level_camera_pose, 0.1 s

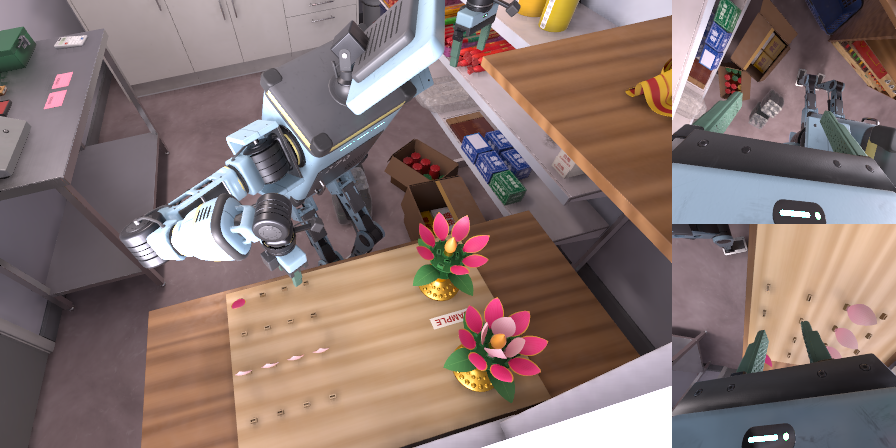R -160 732 400, -1 100 -3, 66 -1 -75, 47. L 331 549 974, 0 100 0, -76 0 -65, 110. Base. Camera 890, -6 81 59, 100 7 0
R460683350499600497566499425047 L583637494500600500424500435110 B500500500

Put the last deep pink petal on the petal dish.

R449688348499600498587500451047
